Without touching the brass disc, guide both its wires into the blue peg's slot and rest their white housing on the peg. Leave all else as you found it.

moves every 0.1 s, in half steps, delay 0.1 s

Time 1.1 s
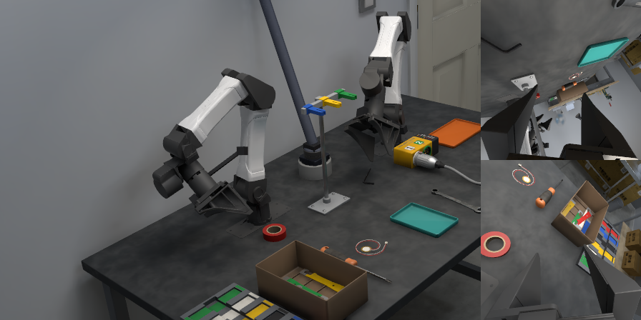C526 R479731654557564449487446417075 L572743734475567430562456435075

hold
R502500499497496504500
R506498499494490510500
R518498500491478516500
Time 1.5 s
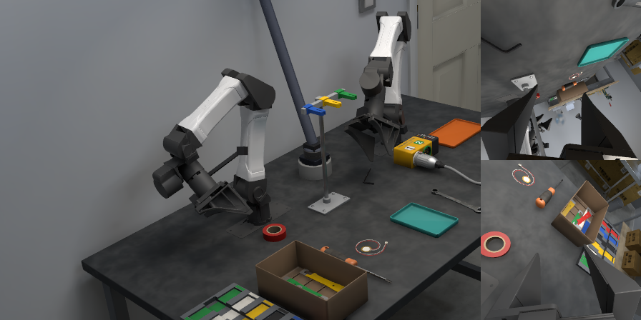C526 R479731654557564449488446417075 L572743734475567430562456435075

R530500497488466520500
R545502494486452521500
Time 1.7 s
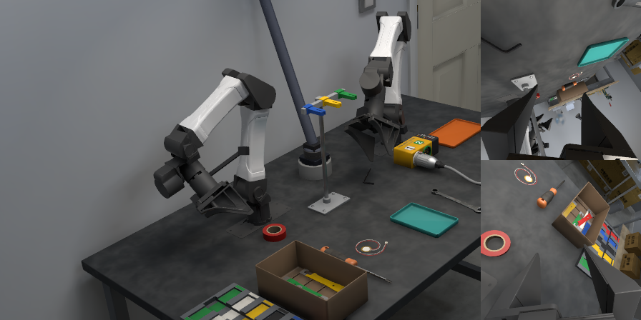C526 R480731655558565451493444418075 L572743734475567430562456435075

R555506493483440523500
R561508495481432524500
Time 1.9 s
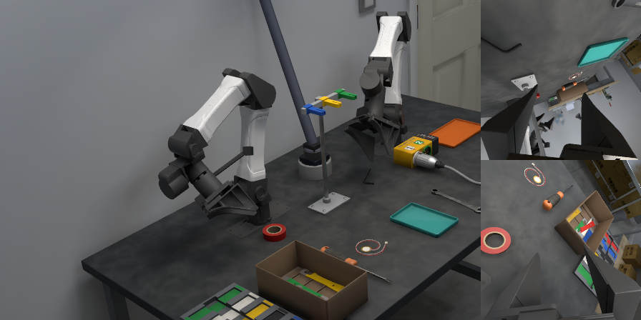C526 R484731654561567457508441420075 L572743734475567430562456435075

R561508495478430523500
R561506495476428522500
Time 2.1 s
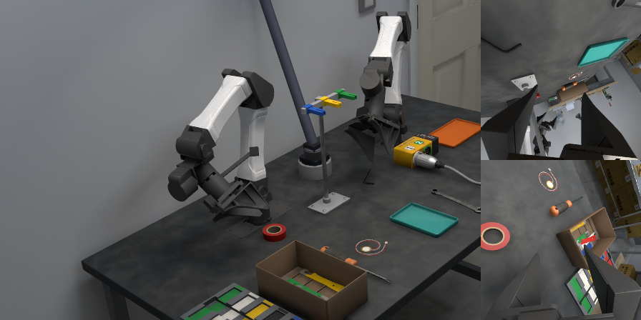C526 R490732654564569466528437427075 L572743734475567430562456435075

R561504495473428521495
R561504495471426522500
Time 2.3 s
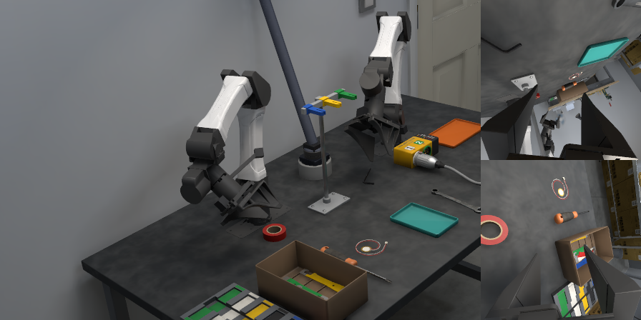C526 R496732654567571476547435441075 L572743734475567430562456435075

R559506496470426520485
R557508497468428517500
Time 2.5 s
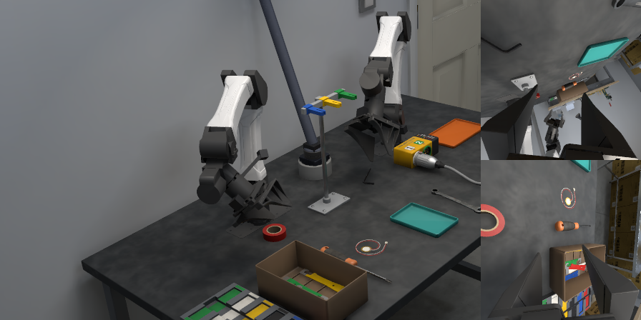C526 R502733654567573485563434460070 L572743734475567430562456435075

R558508498467428515485
R558508498466428513500
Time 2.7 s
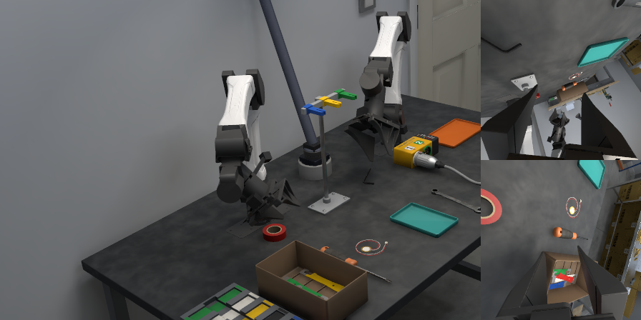C526 R508733654565575494574435482055 L572743734475567430562456435075

R559506496465428512485
R559506496462428509500
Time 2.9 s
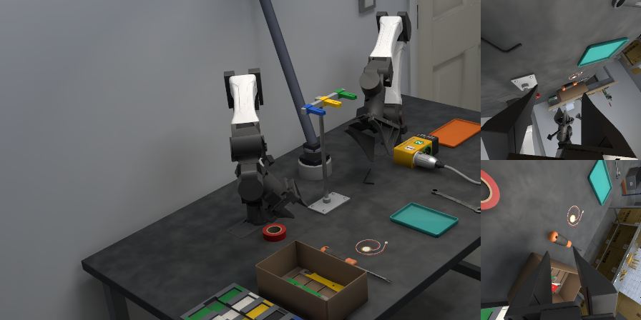C526 R513734655563578501577437506040 L572743734475567430562456435075

R558506498461428507490
R558506498463428506500
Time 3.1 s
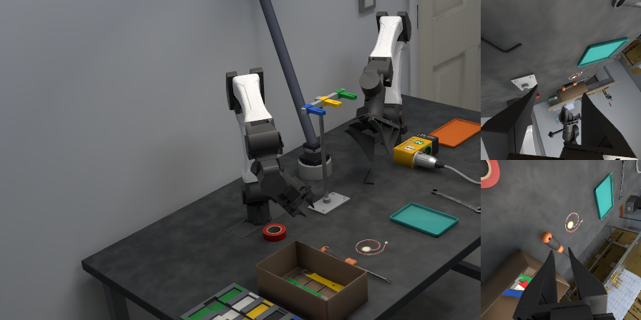C526 R519734655560580506575441531025 L572743734475567430562456435075

R559508496463428506500
R561510495462428505500
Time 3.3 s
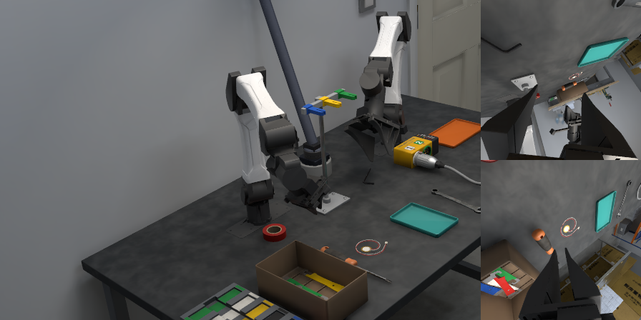C526 R524735655557582510566447554015 L572743734475567430562456435075

R562510497462428505500
R563510498462428502500
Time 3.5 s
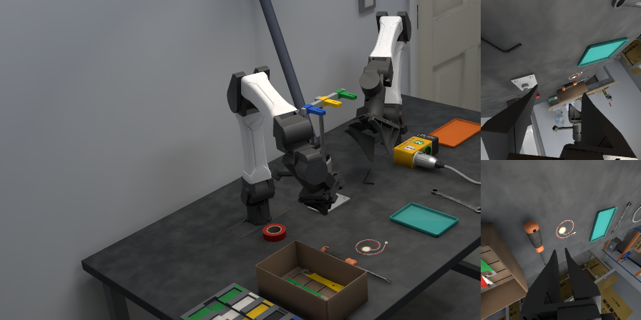C526 R530736656553584513551456573015 L572743734475567430562456435075

R563512498462428500500
R562514501462428500500
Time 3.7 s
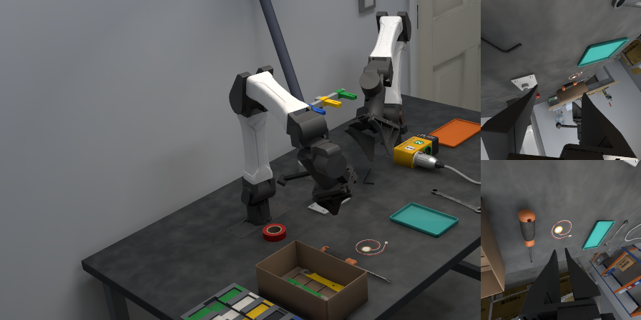C526 R535737656549586516533465588015 L572743734475567430562456435075

R562514501462426500500
R563514503462428502500
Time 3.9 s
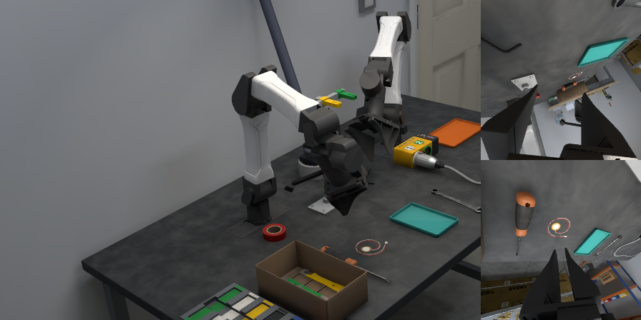C526 R541738657546587516512476596015 L572743734475567430562456435075

R562516501464428501500
R560518502464428501500
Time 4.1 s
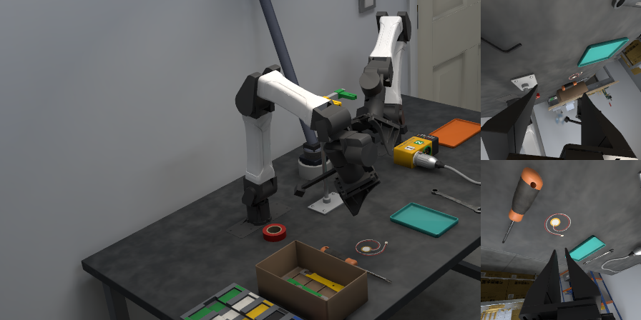C526 R545739657543589517494484599015 L572743734475567430562456435075

R559520500464426501500
R556524504465426503500
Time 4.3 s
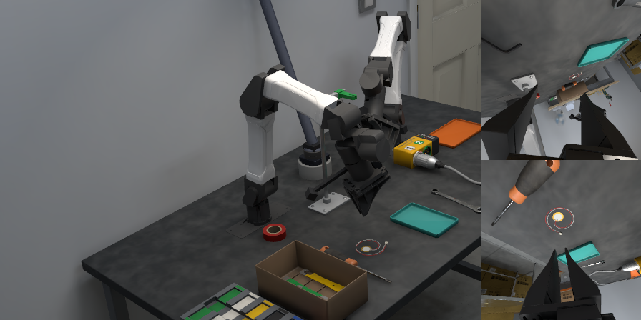C526 R551741658538591516466498594015 L572743734475567430562456435075

R550532505468426504500
R544538506472430506500
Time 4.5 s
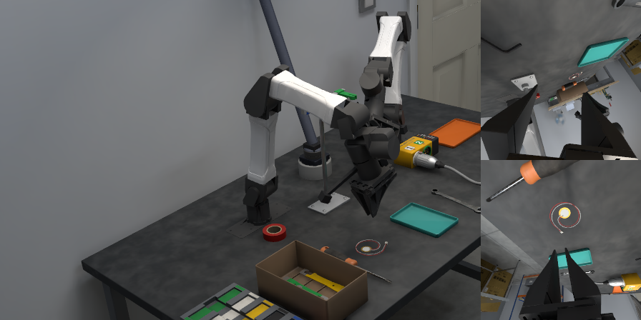C526 R556744659533593514445507583015 L572743734475567430562456435075

R537548505474436507500
R527556508480446509500
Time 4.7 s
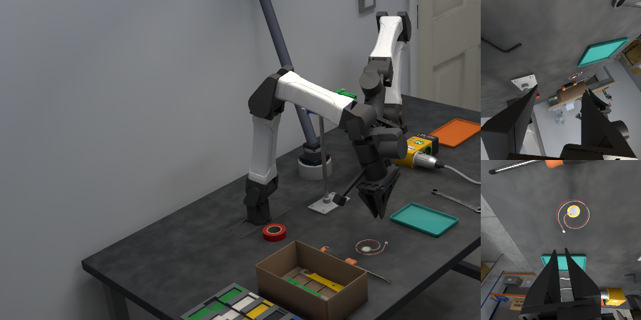C526 R560746659529595512428514568015 L572743734475567430562456435075

R516558509484458508500
R509550509490472507500
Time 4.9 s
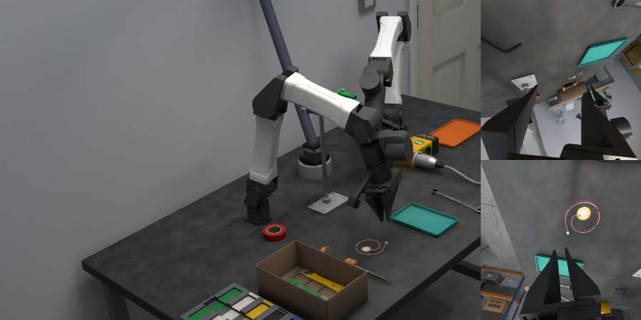C526 R563750659526596510417517553015 L572743734475567430562456435075

R506540506494484506500
R502530504
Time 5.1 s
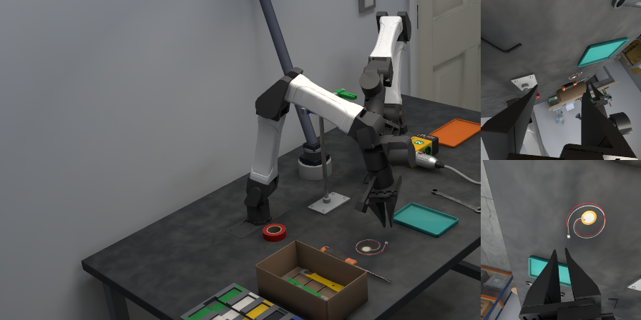C526 R564754660523597509412517544015 L572743734475567430562456435075

hold
hold
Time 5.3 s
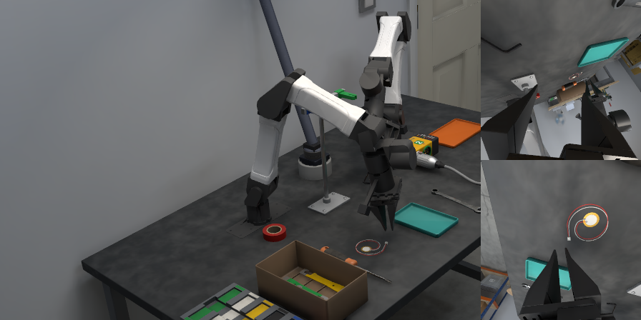C526 R565756660523597508411517542015 L572743734475567430562456435075

hold
R498512505501500502500
R498512505504504498500
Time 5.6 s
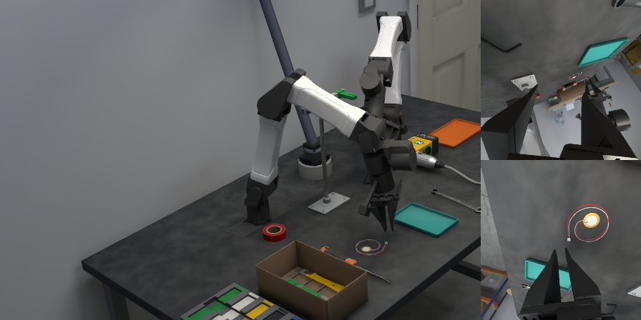C526 R565756660523597508411518542015 L572743734475567430562456435075

R495516507505506497500
R493518508506508494500
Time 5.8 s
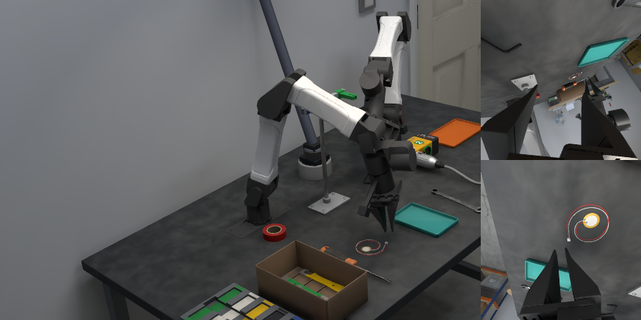C526 R565757660524597509411518543015 L572743734475567430562456435075

R493522508508508494500
R493524508507510492500
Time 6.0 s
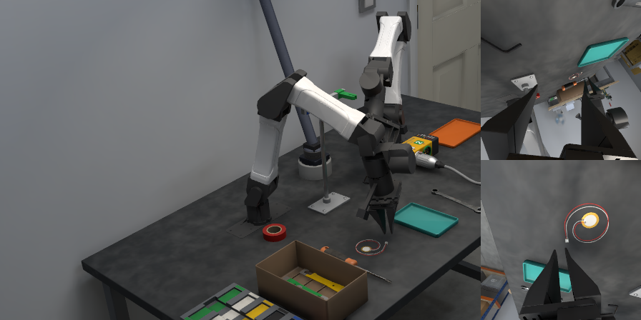C526 R564759661524597510412517545015 L572743734475567430562456435075

R492528506506510494500
R494532506506508499500
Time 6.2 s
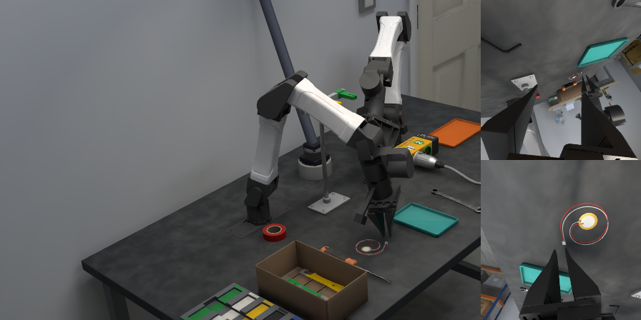C526 R563762662526596512414517547015 L572743734475567430562456435075

R498526505
R500522504
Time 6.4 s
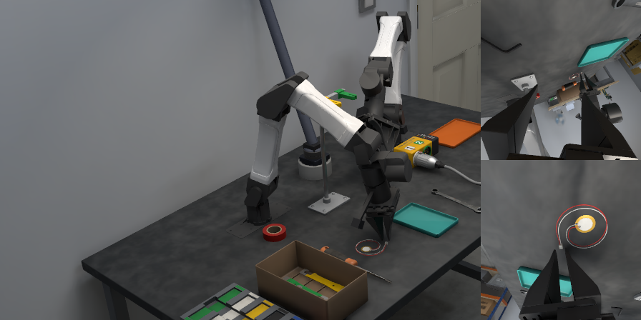C526 R563764663527596513415517549015 L572743734475567430562456435075

R496522505
R496520505
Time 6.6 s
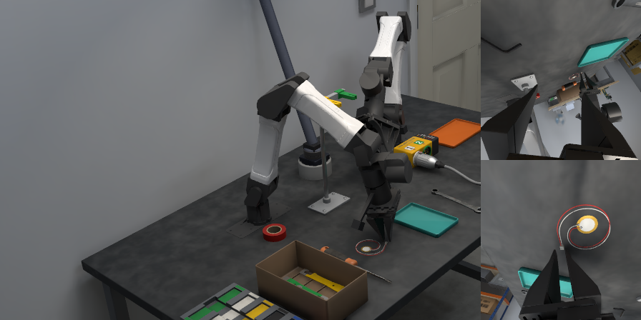C526 R564765663528595512415518550015 L572743734475567430562456435075

R497518506
hold
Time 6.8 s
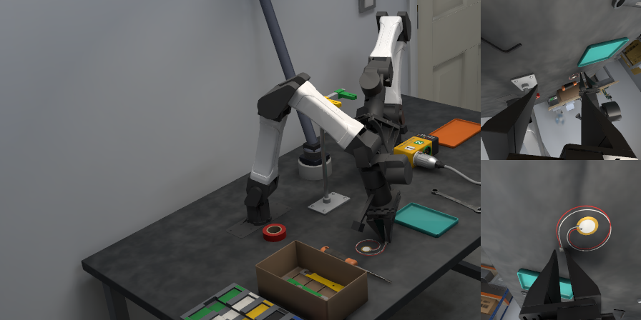C526 R564766663527595512415518550015 L572743734475567430562456435075

hold
R496512505504500503497
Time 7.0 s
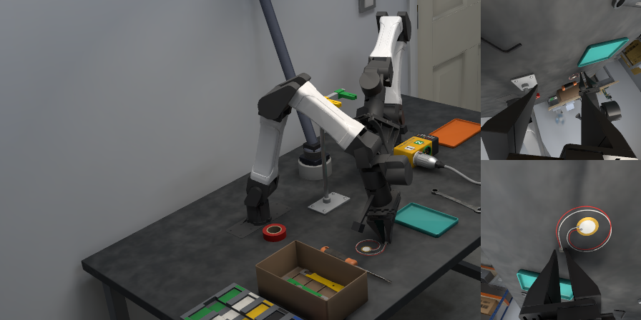C526 R563766663527595512415518550015 L572743734475567430562456435075

hold
R497510506503500501497
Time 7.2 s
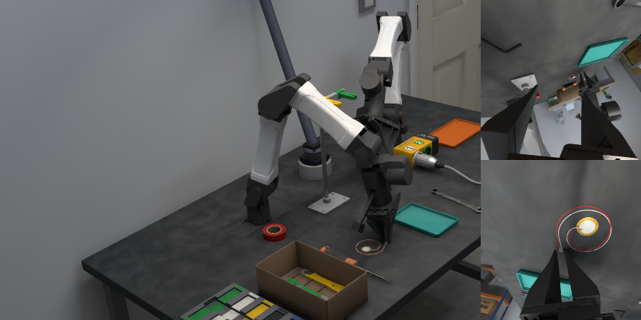C526 R563767663527595512415518550012 L572743734475567430562456435075

hold
R496510502503502501497
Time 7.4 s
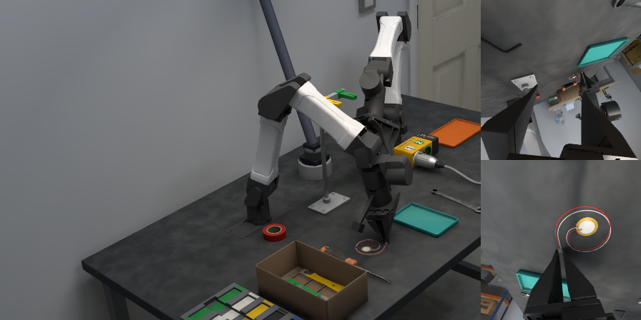C526 R563767663527595513415518550008 L572743734475567430562456435075

hold
R498508505
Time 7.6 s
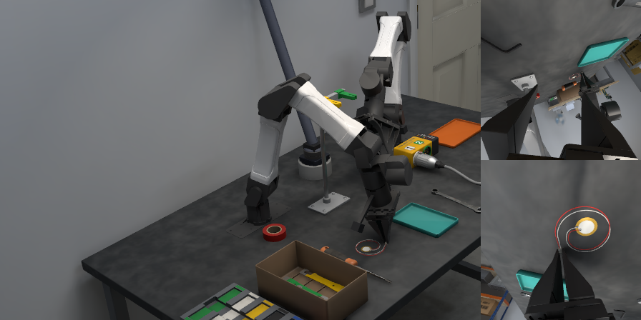C526 R563767663527595512415517550005 L572743734475567430562456435075

R497496504501502497500
R496480500501504493500
R496458505499506489506
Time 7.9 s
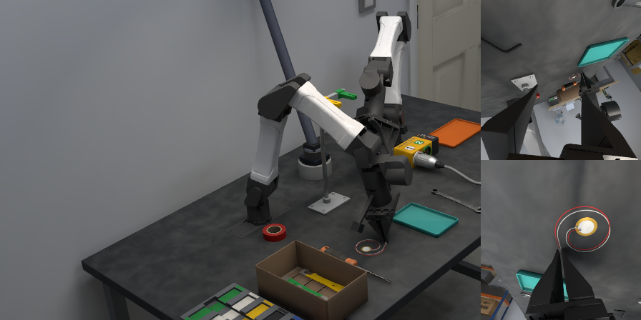C526 R563766663527595512415517550005 L572743734475567430562456435075

R495436503498512483500
R492416502498518479500
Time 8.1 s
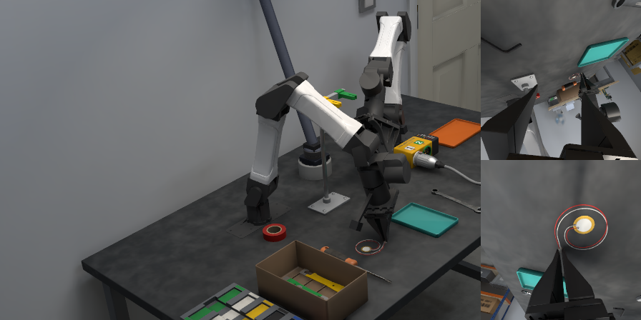C526 R563764663529595512416519551005 L572743734475567430562456435075

R487400505498524476500
R482382505502532470500
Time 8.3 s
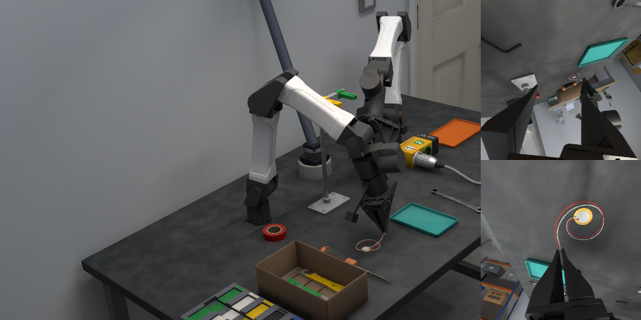C526 R563757663536593509420526555005 L572743734475567430562456435075

R477370508506540465500
R473368510511546465500
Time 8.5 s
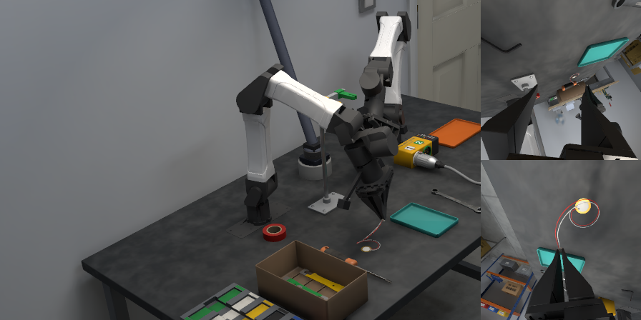C526 R562746663545589505428533562005 L572743734475567430562456435075

R472370515517550464500
R468368517523552463500
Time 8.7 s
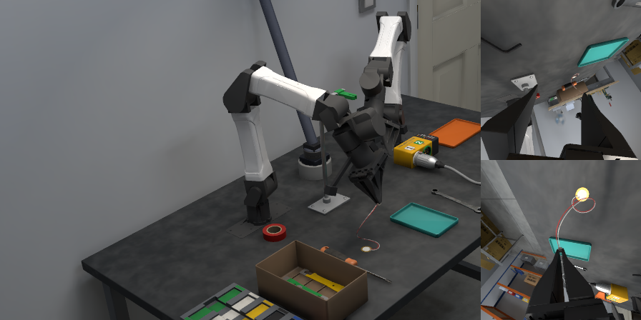C526 R559735664555584500442538572005 L572743734475567430562456435075

R464368522528554463500
R460370526532554462500
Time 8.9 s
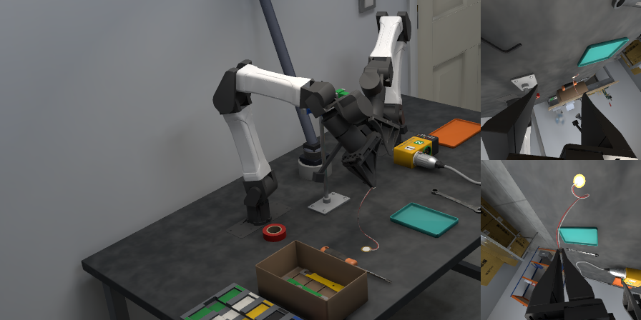C526 R557724665564577496459538583005 L572743734475567430562456435075

R457376530536554461500
R454384533541556462500
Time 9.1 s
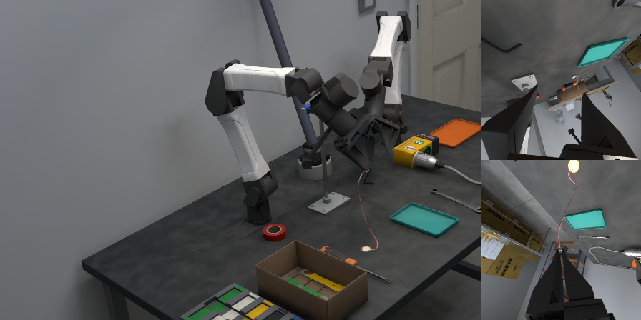C526 R553712667571570491479533592005 L572743734475567430562456435075

R454392538546554462500
R456402544548550463500
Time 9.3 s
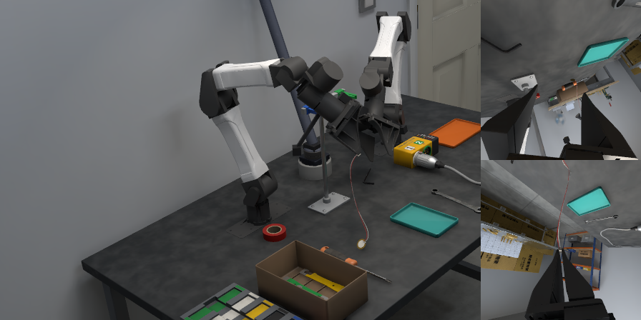C526 R549702670577563486499523597005 L572743734475567430562456435075

R455416551549544465500
R456430562548538467500
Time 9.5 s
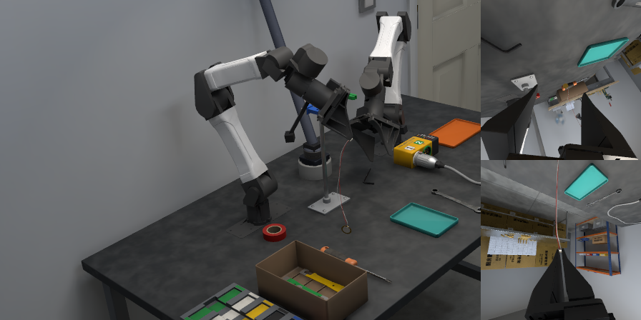C526 R546693673581556482517507598005 L572743734475567430562456435075

R459446567544530472500
R468470563538520482500
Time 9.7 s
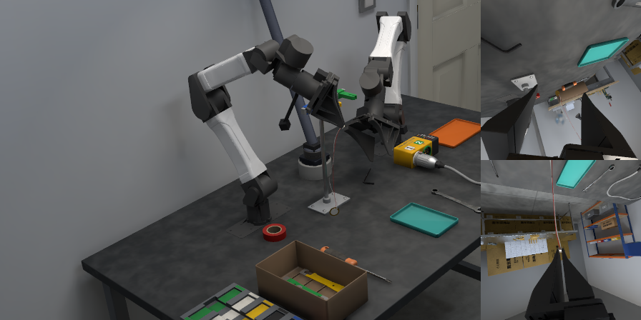C526 R542687678584550480530489595005 L572743734475567430562456435075

R476488556532512488500
R482496546521504493500
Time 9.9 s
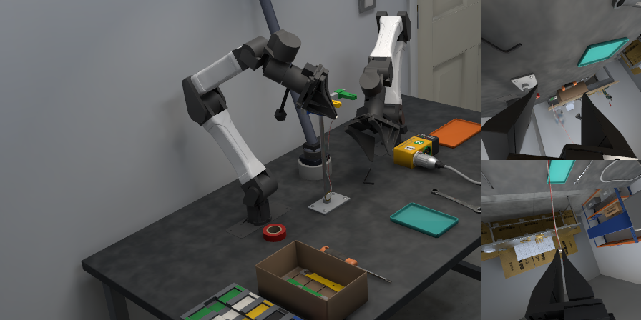C526 R538684684586547479536475590005 L572743734475567430562456435075

R487500534513502495500
R491506521
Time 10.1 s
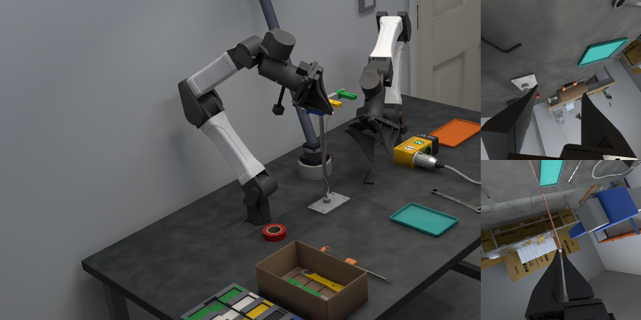C526 R537683688587546481536467587005 L572743734475567430562456435075

hold
hold
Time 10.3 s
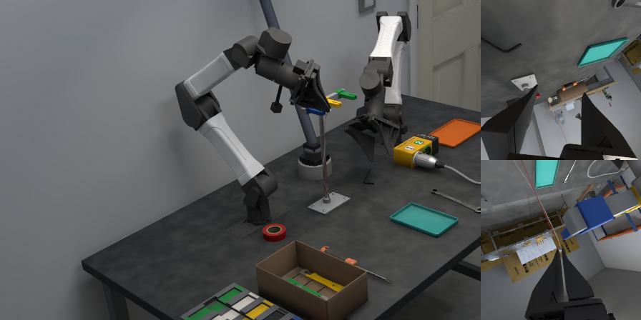C526 R536682690587545482536464586005 L572743734475567430562456435075

hold
hold
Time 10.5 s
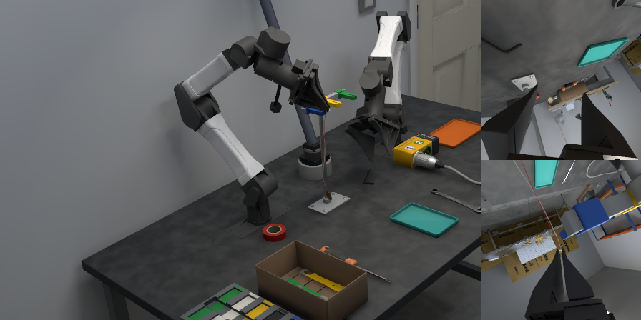C526 R536682691588545482536464586005 L572743734475567430562456435075

hold
hold
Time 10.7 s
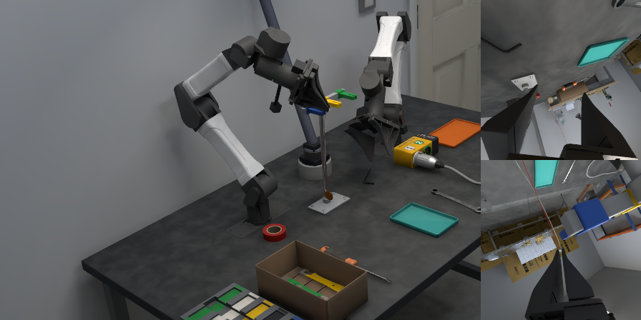C526 R536682691588545482536464586005 L572743734475567430562456435075

hold
hold
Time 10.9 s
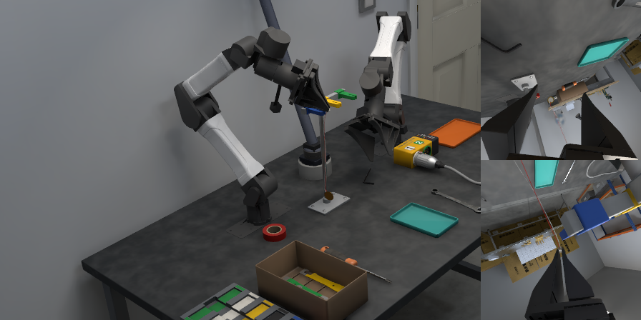C526 R536682691588545482536464586005 L572743734475567430562456435075

hold
hold
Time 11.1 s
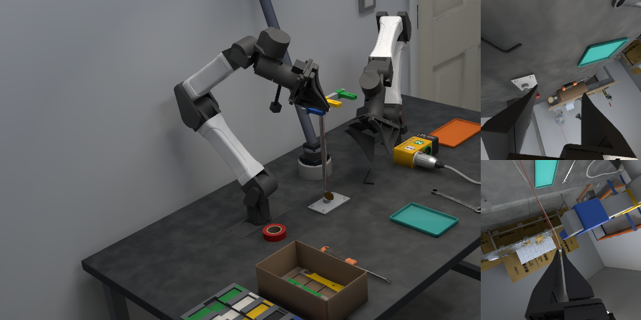C526 R536682691588545482536464586005 L572743734475567430562456435075

hold
hold
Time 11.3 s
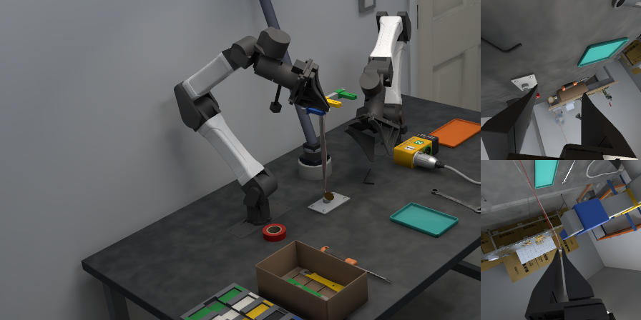C526 R536682691588545482536464586005 L572743734475567430562456435075

hold
R498508501
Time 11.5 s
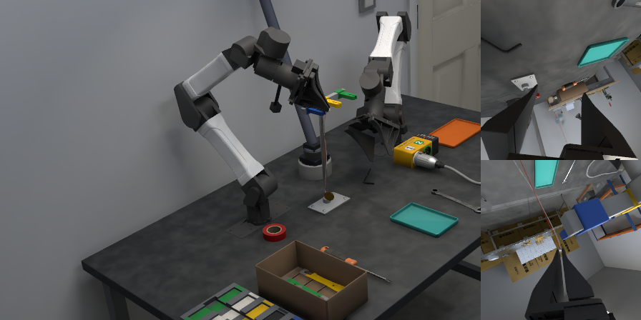C526 R536682691588545482536464586005 L572743734475567430562456435075

hold
hold
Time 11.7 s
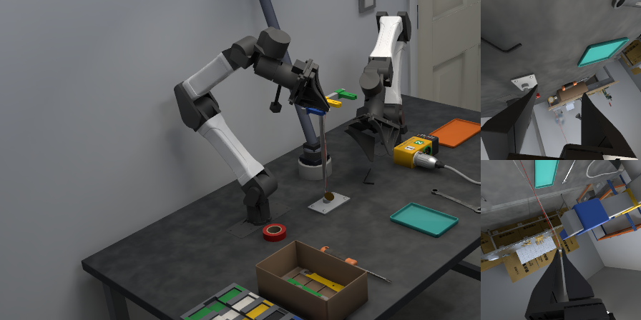C526 R536682691588545482536464586005 L572743734475567430562456435075

hold
hold
